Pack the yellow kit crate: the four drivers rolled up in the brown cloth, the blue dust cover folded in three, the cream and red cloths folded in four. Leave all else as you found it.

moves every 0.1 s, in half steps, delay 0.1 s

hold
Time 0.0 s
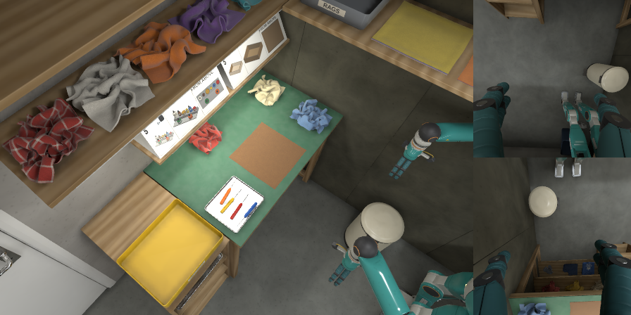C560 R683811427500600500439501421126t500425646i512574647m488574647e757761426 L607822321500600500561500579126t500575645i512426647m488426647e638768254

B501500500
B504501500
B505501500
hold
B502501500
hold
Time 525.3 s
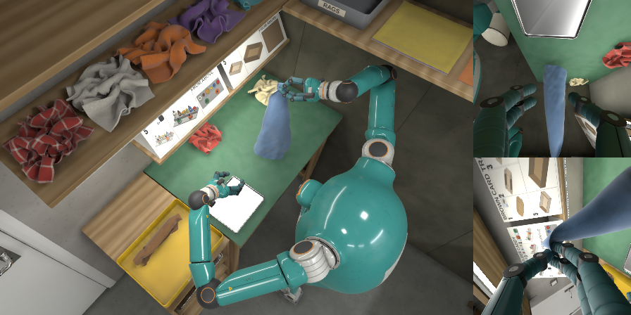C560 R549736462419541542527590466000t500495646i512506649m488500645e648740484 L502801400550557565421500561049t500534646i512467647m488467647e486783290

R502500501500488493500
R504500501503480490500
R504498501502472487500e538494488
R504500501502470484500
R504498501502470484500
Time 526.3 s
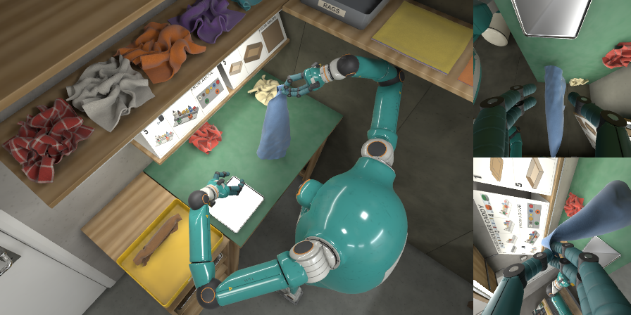C560 R551737461421561505560579488000t500495646i512506649m488500645e655741482 L502801400550557565421500561049t500534646i512467647m488467647e486783290

R500500500502470484500
R502500501503470482500
R503500500503470482500
R500500500500500500500
hold
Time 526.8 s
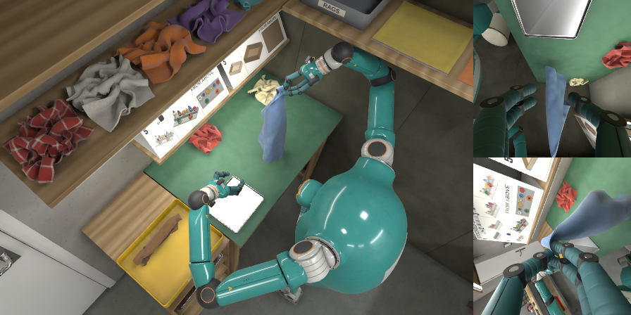C560 R551737461428569491569572502000t500495646i512506649m488500645e648743484 L502801400550557565421500561049t500534646i512467647m488467647e486783290

hold
hold
hold
hold
hold
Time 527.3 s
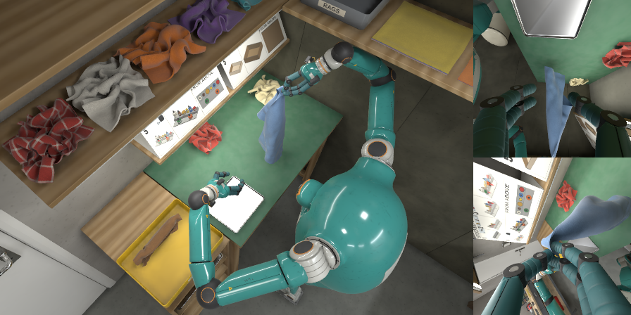C560 R551737461429569491569572502000t500495646i512506649m488500645e648743484 L502801400550557565421500561049t500534646i512467647m488467647e486783290

hold
hold
hold
hold
hold
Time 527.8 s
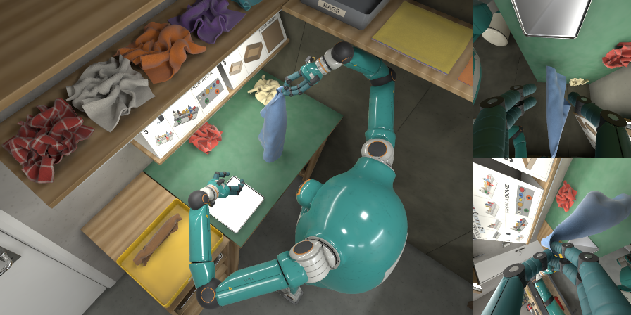C560 R551737461428569491569572502000t500495646i512506649m488500645e648743484 L502801400550557565421500561049t500534646i512467647m488467647e486783290

hold
hold
hold
hold
hold
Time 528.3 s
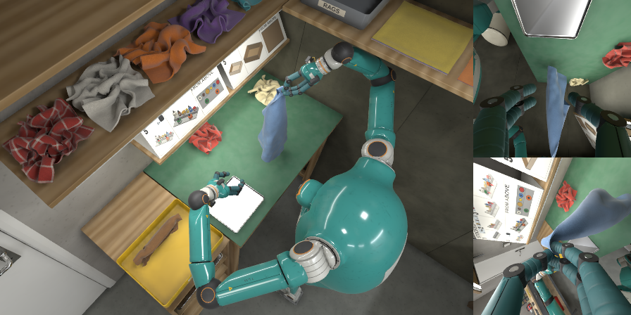C560 R551737461428569491569572502000t500495646i512506649m488500645e648743484 L502801400550557565421500561049t500534646i512467647m488467647e486783290

hold
hold
hold
hold
hold
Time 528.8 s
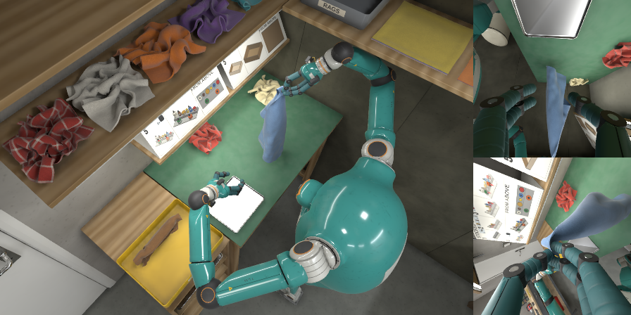C560 R551737461428569491569572502000t500495646i512506649m488500645e648743484 L502801400550557565421500561049t500534646i512467647m488467647e486783290

hold
hold
hold
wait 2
R500506500
R500512500
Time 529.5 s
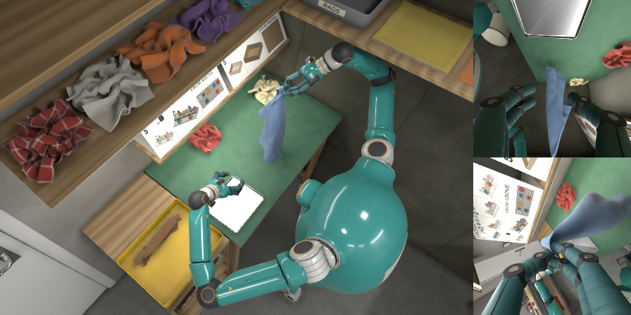C560 R551737461428569491569572502000t500495646i512506649m488500645e648743484 L502801400550557565421500561049t500534646i512467647m488467647e486783290

R500520500
R498526499
R497528500
R499528502
R500528500
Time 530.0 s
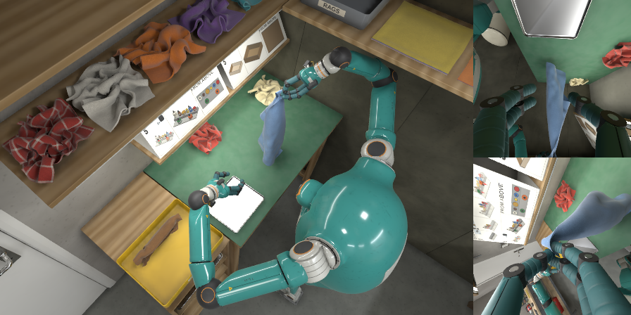C560 R550743461428569491569572502000t500495646i512506649m488500645e651745484 L502801400550557565421500561049t500534646i512467647m488467647e486783290

R500528500
R498528499
R497528500
R499524502
R500516500
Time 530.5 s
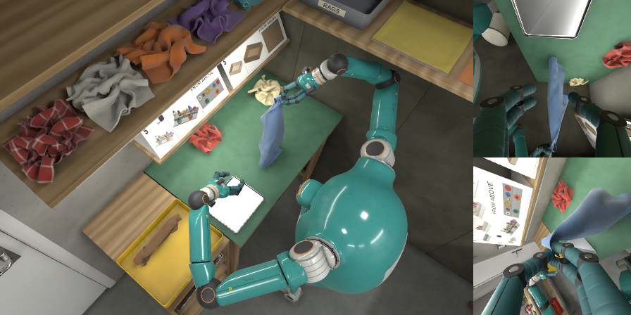C560 R550751461428569491569572502000t500495646i512506649m488500645e654747484 L502801400550557565421500561049t500534646i512467647m488467647e486783290

R501506498
hold
hold
hold
hold
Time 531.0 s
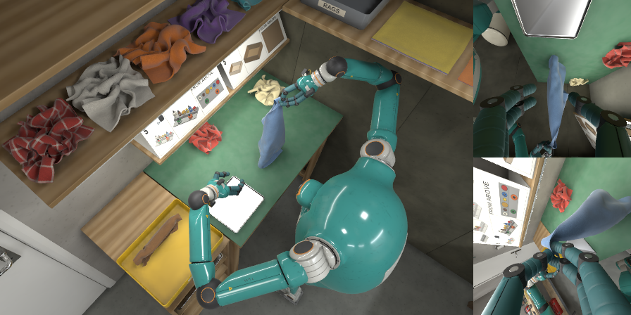C560 R550753461428569491569572502000t500495646i512506649m488500645e656747483 L502801400550557565421500561049t500534646i512467647m488467647e486783290

hold
hold
hold
hold
hold
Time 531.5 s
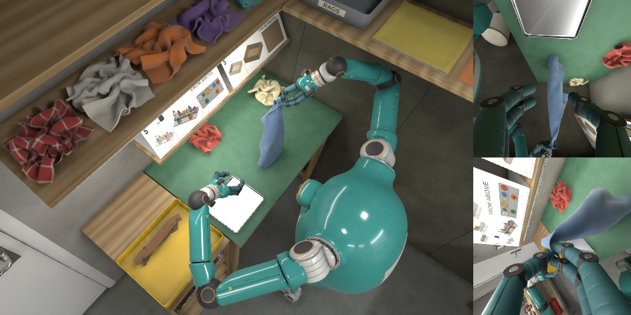C560 R550753461429569491569572502000t500495646i512506649m488500645e656747483 L502801400550557565421500561049t500534646i512467647m488467647e486783290

hold
hold
hold
hold
hold
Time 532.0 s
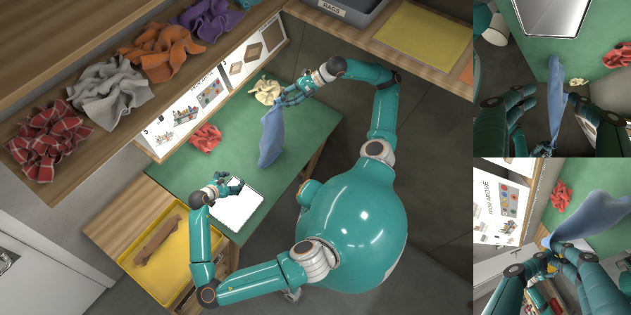C560 R550753461429569491569572502000t500495646i512506649m488500645e656747483 L502801400550557565421500561049t500534646i512467647m488467647e486783290

hold
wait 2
R495494496499494504500
R491486491498486506500
R487480488496480509500
R484474484495474514500
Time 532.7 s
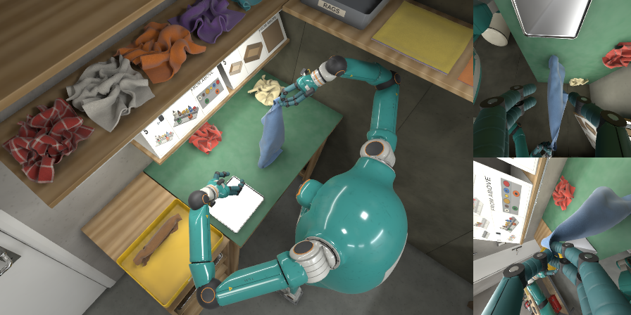C560 R549751460428568487568573505000t500495646i512506649m488500645e655748484 L502801400550557565421500561049t500534646i512467647m488467647e486783290

R484474481494470515500
R481474482494470515500
R481480482495470514500
R481482482495470514500
R481486482495470514500
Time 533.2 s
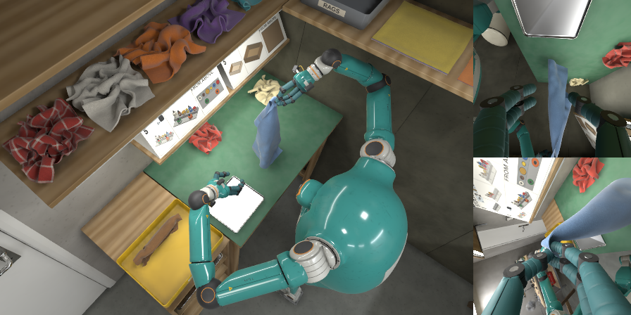C560 R545745454426557464555582518000t500495646i512506649m488500645e647755486 L502801400550558565421500561049t500534646i512467647m488467647e486783290

R480490480495470511500
R476494478494470508500
R474494474496468505500
R473496473498466503500
R473496473498466503500
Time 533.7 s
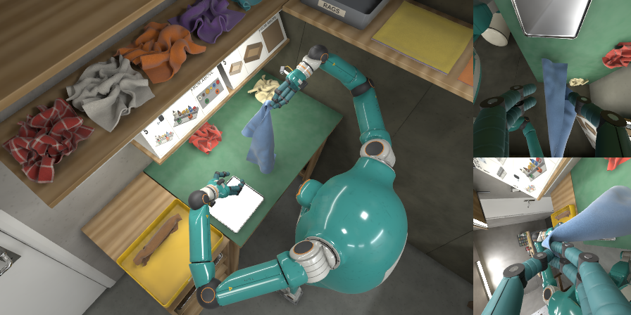C560 R539742448436549441540587528000t500496646i512506649m488500645e633762488 L502801400550558565421500561049t500534646i512467647m488467647e486783290

R476496475498468503500
R480498480498468503500
R489508492499474502500
R499520504499480502500
R509532514
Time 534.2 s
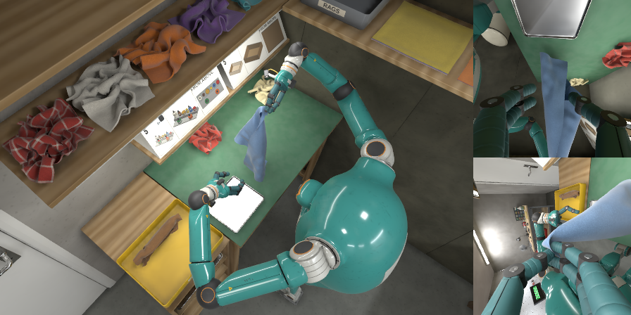C560 R534741442455546423529589536000t500496646i512506649m488500645e616764486 L502801400550558565421500561049t500534646i512467647m488467647e486783290

R515544521
R518548523
R518546523
R518546523501500498500
R518546523502498497500
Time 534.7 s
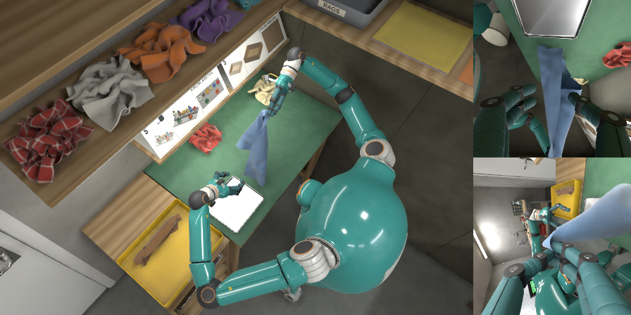C560 R537752447458545421526589537000t500496646i512506649m488500645e621771486 L502801400550557565421500561049t500534646i512467647m488467647e486783290

R519544526508498496500
R520542527512500494500
R522542528513500492500
R522542528512500494500
R522542528511500495500
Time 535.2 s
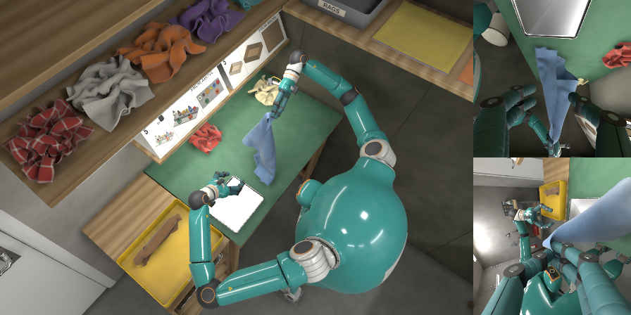C560 R543765454461553425530585544000t500496646i512506649m488500645e627774487 L502801400550557565421500561049t500534646i512467647m488467647e486783290

R522540528511500495500
R522540528512500494500
R523540529510500493500
R523540529509500494500
R522540531511500495500
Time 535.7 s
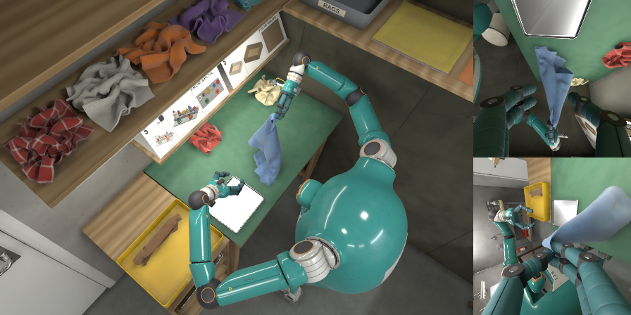C560 R549776462464562430535578552000t500496646i512506649m488500645e634775487 L502801400550557565421500561049t500534646i512467647m488467647e486783290

R521540530511500495500
R522540528511500495500
R522540528512500494500
R522540528516500492500
R522540528517500490500
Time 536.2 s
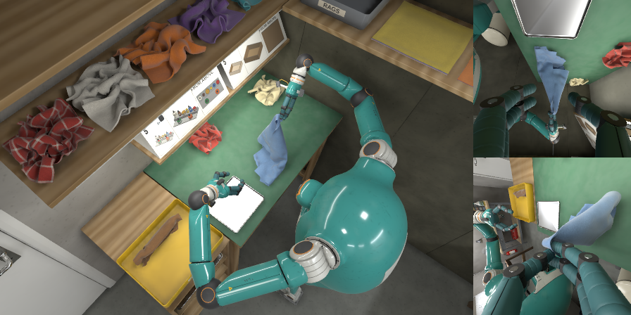C560 R555787470467570437538571559000t500496646i512506649m488500645e640776487 L502801400550557565421500561049t500534646i512467647m488467647e486783290

R522540528517500490500
R522540528517500490500
R522540528519500491500
R522538528519500491500
R522540528516500492500
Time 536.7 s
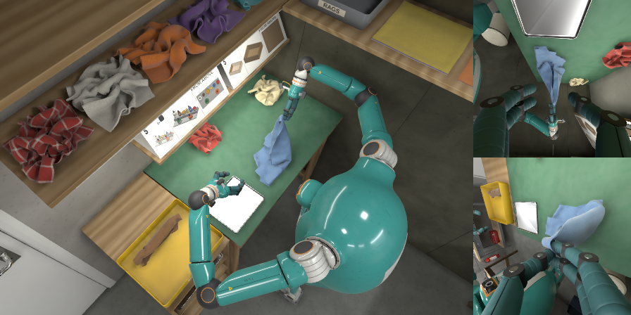C560 R562798478474582449544557569000t500496646i512506649m488500645e644775486 L502801400550557565421500561049t500534646i512467647m488467647e486783290

R522540528516500492500
R522540528519500491500
R522540528520500490500
R522540528520500490500
R522538528521500491500
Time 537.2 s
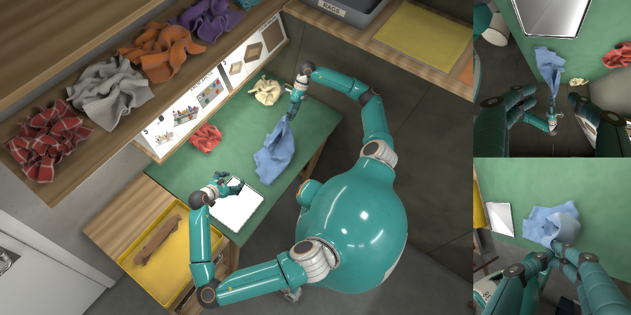C560 R568810487481591463548541577000t500496646i512506649m488500645e648775486 L502801400550557565421500561049t500534646i512467647m488467647e486783290

R522540528520500490500
R523540529512500494500
R523540529
R523540529
R523542529
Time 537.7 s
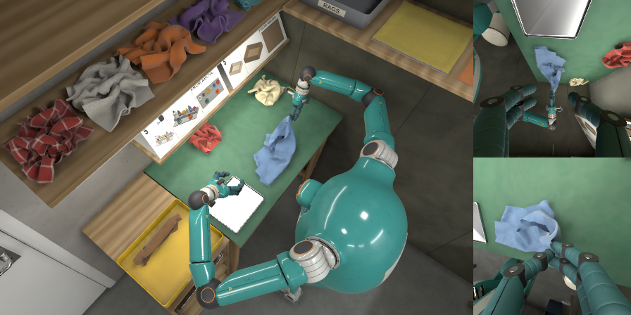C560 R574821495487596475550528582000t500496646i512506649m488500645e651775485 L502801400550557565421500561049t500534646i512467647m488467647e486783290

R522542531
R522540531
R523540529
R523538529
R520532524503502500500
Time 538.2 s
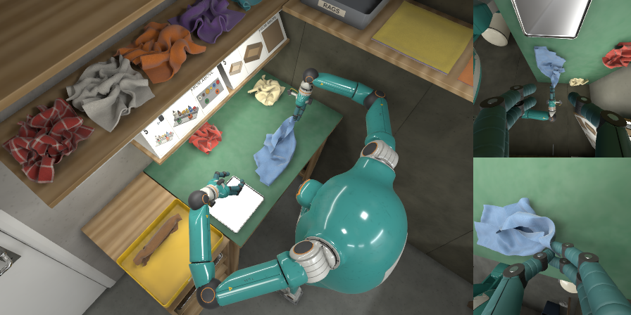C560 R581832503487596475550528582000t500496646i512506649m488500645e655778484 L502801400550557565421500561049t500534646i512467647m488467647e486783290

R513522517
R506512509
R500504503
R500500500
hold
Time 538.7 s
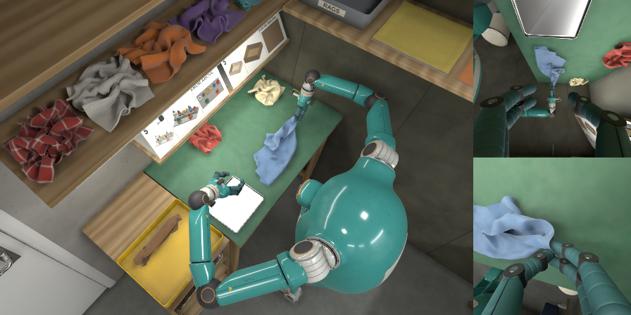C560 R584837507487596476551527582000t500496646i512506649m488500645e656780484 L502801400550557565421500561049t500534646i512467647m488467647e486783290

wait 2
L508502513498500503500
L518506530494498508500t500499500i500501500m500501500
L527508549489496515500
L533510561487496518500
R500500500497500500500 L536512566486496519500m500501500
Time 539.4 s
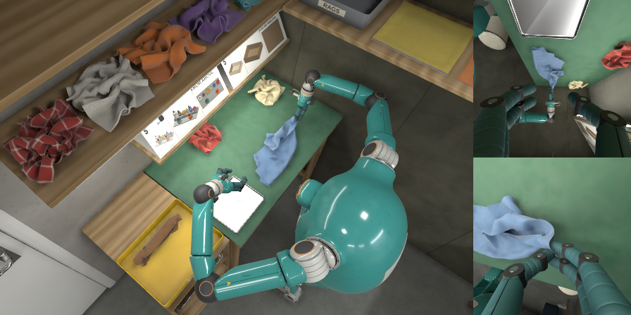C560 R584837507487596476551527582000t500496646i512506649m488500645e656779484 L505802406546563563420498560048t500533646i512468647m488468647e484781296

L535514565486496519500t500499500i500502500
L534514566486496519500m500501500
L534516566486496519500
L535516565485496521500t500498500m500502500
L535518565485496521500t500499500i500502500m500501500
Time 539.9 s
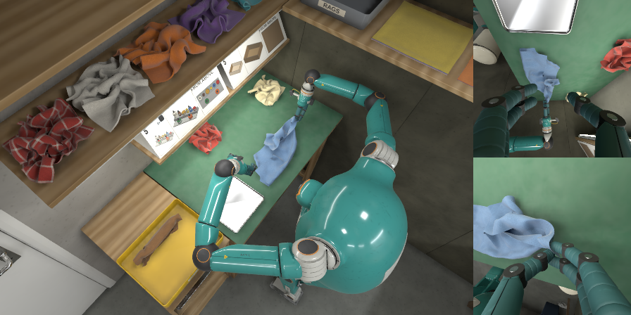C560 R584837507487596475551528582000t500496646i512506649m488500645e655780484 L515806423531578555420491559046t500532646i512469647m488469647e482776320

L534518566485496521500t500496499i500504499m500503499
L534520566485496521500t500499500i500502500m500501500
L532520565486496519500t500499500m500502500
L532522565486496517500m500500501
L530524564484498516500t500499500m500501500
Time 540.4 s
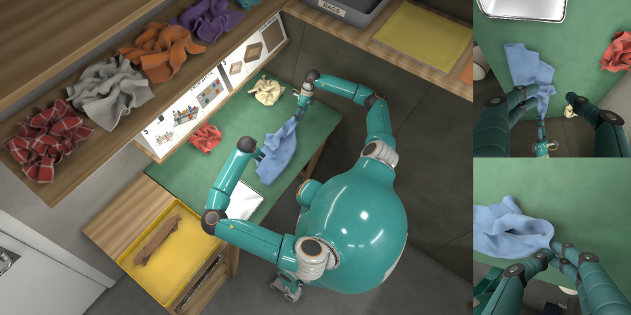C560 R584837507487596475551528582000t500496646i512506649m488500645e655780484 L523812441513589543420484558042t500530646i512472647m488471647e488770347

L530526564482498514500m500501500
L529526565483498513500
L529528565483498513500t500499500i500502500
L528530564482498514500i500501500m500501500
L529530563485498514500t500499500i500502500
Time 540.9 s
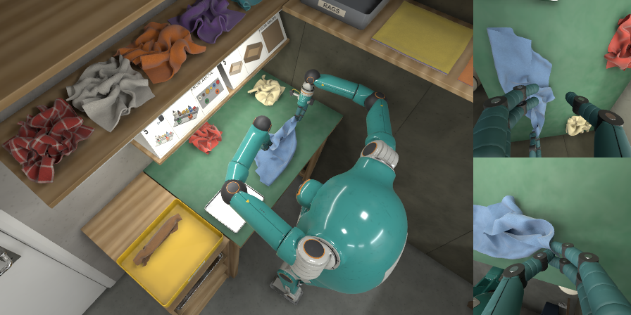C560 R584837507487596475551528582000t500496646i512506649m488500645e655780484 L531819459501596528421484559040t500529646i512472647m488472647e506766372

L523528554486498512500i500500499m500501500
L517526544490498510500
L515522541491498509500
L514518535491498509500
L510514524494500505500
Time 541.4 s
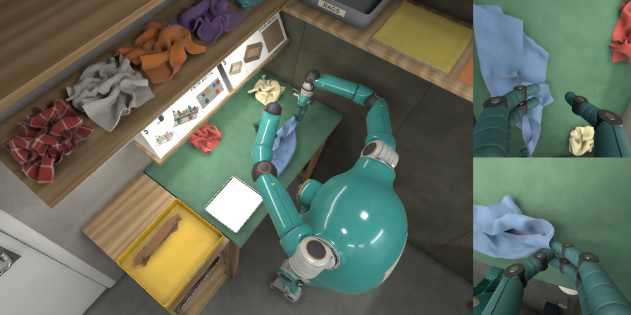C560 R584837507487596475551528582000t500496646i512506649m488500645e655780484 L537827472490598515422483560039t500529646i512473646m488472647e534766389

L505508511498500503500e611500521
Le566500508
hold
L497500500
hold
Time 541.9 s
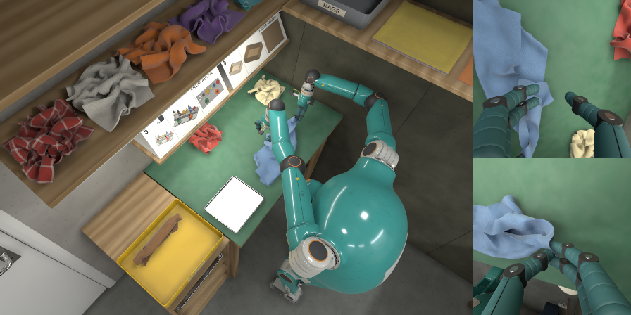C560 R584837507487596475551528582000t500496646i512506649m488500645e655780484 L538829475488599512422483560039t500528646i512473646m488472647e556766394

hold
L505498506502502504500t500499500m500501500e452502495
L509500504505504506500i500501500e409504486
L511506488507504507500
L519510477511506513500
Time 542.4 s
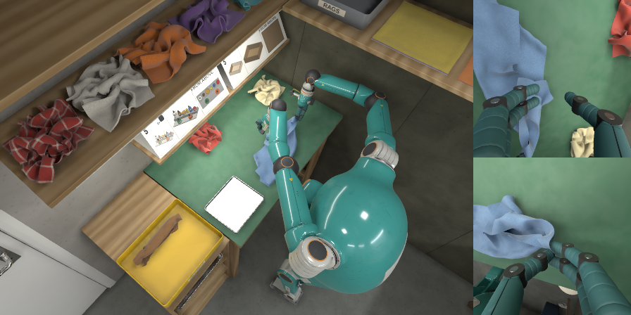C560 R584837507487596475551528582000t500496646i512506649m488500645e656780484 L539829476485598514423480561038t500528646i512473646m488473647e547766393

L531514473514510518500t500499500m500501500
L538516475518514520500i500501500
L538518478519514521500i500500501m500501500
L534520477519514521500t500497499i500501500m500502499
L531520478519514521500t500499500m500501500
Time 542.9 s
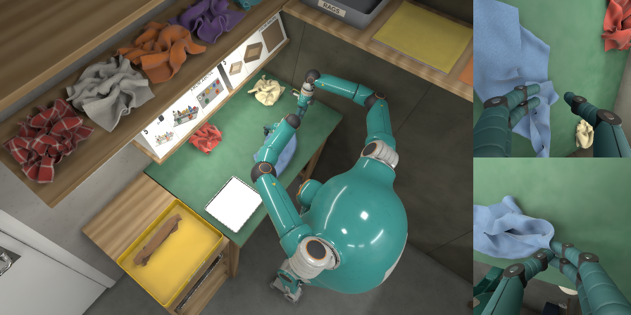C560 R584837507487596475551528582000t500496646i512506649m488500645e656780484 L546832470471591530434459563036t500527646i512474646m488474647e529767387

L530526479519512521500i500501500
L530532479518508520500
L530538479517504517500
L528544481517500514500
L522542484515500513500
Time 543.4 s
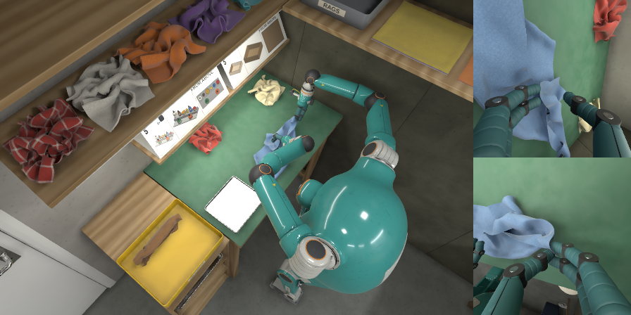C560 R584837507487596475551528582000t500496646i512506649m488500645e656780484 L554840465459577548450436559034t500526645i512474647m488475647e528770387

L514534488512500511500
L507520493506500505500
L504508498502500501500
L500502500
hold
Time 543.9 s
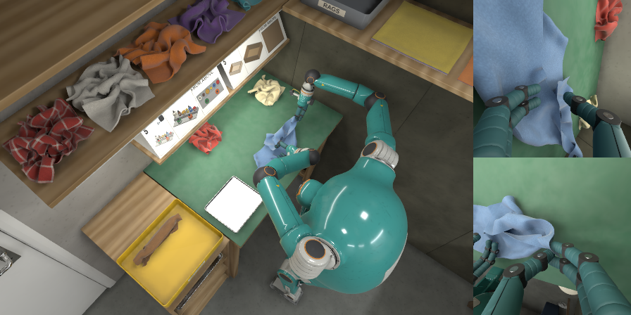C560 R584837507487596475551528582000t500496646i512506649m488500645e656780484 L558847462453569555455428553034t500526645i512475647m488475647e532775388

hold
hold
L496502505
L491504509
L487506511
L484504516
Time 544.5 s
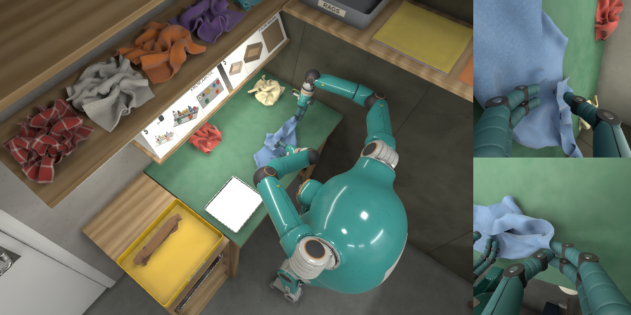C560 R584837507487596475551528582000t500496646i512506649m488500645e656780484 L557847463453569555455428553034t500526645i512475647m488475647e532775388

L483502517501500498500
L482502519
L483500520
L484498518
L488498513
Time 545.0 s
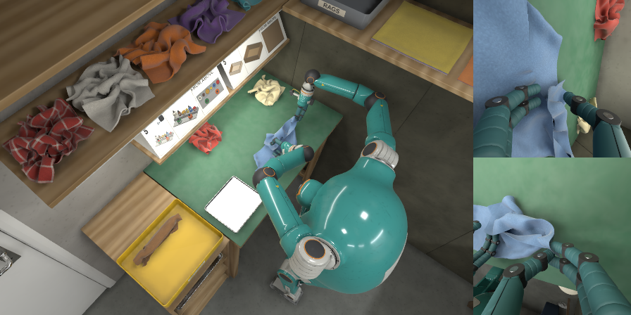C560 R584837507487596475551528582000t500496646i512506649m488500645e656780484 L552848468453569555455428553034t500526645i512475647m488475647e532776387

L490500510
L495500506
hold
hold
hold
Lt500498500i500501500m500501500
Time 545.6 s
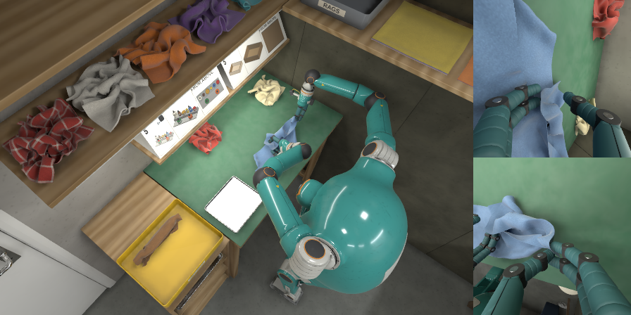C560 R584837507487596475551528582000t500496646i512506649m488500645e656780484 L550848470454569555455428553034t500526645i512475647m488475647e532776387

L501502498t500495499i500504499m500504499
Lt500495500i500505500m500505500
L502504497t500495500i500505500m500505500
Lt500496500i500504500m500504500
L501504498t500496500i500505500m500505500
L501502498t500496500i500505500m500505500
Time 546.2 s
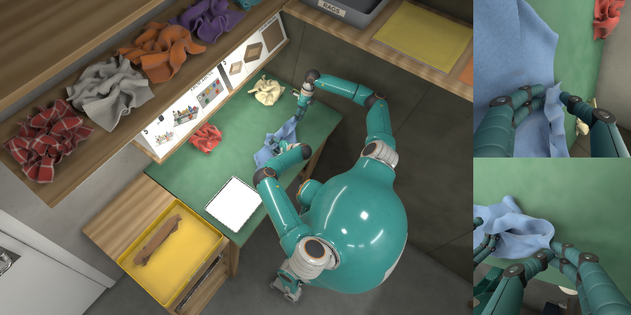C560 R584837507487596475551528582000t500496646i512506649m488500645e656780484 L550848470454569555455428553022t500519645i512480646m488480646e532777387

L501502498t500496500
L502502497t500496500i500505500m500505500
L502504497t500496500i500505500m500505500
Lt500496500i500505500m500505500
Lt500496500i500505500m500505500
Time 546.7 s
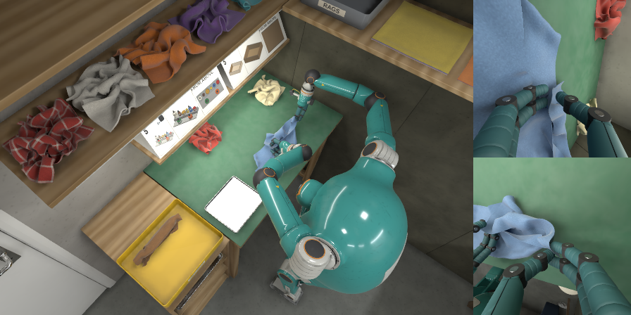C560 R584837507487596475551528582000t500496646i512506649m488500645e656780484 L551849469454569555455428553009t500514645i512487647m488487647e532777387

Lt500496500i500505500m500505500
Lt500496500i500505500m500505500
Lt500496500i500505500m500505500
Lt500496500i500505500m500505500
Lt500496500i500505500m500505500
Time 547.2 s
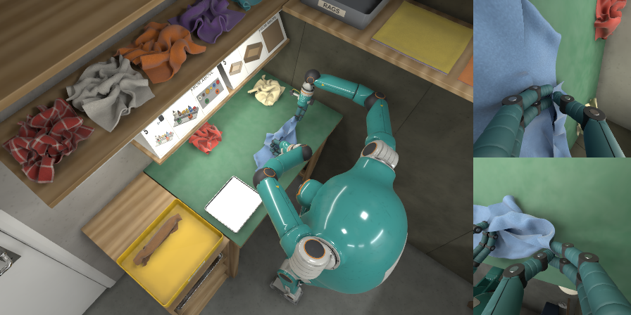C560 R584837507487596475551528582000t500496646i512506649m488500645e656780484 L551849469454569555455428553000t500508645i512494647m488494647e532777387

Lt500495500i500505500m500506500
Li500505499
Lt500497499i500503499m500503499
Lt500491496i500508497m500508496
Lt500485492i500512494m500513493
Lt500480489i500517492m500517491
Lm500516492
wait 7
R500494500505502504500 L498490499
R498486499511504508500 L497480498500498500500
